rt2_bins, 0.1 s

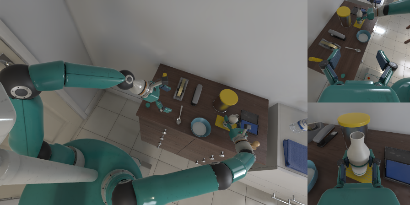R 613 -583 66, 90 33 -29, 34 -94 1, 45. L 469 -214 283, 27 -74 -62, -94 -35 0, 96. Camera 133 -236 891, 44 12 -89, 36 -93 5

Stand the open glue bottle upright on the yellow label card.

0 128 128 128 128 128 128 159 128 128 128 128 128 128 0
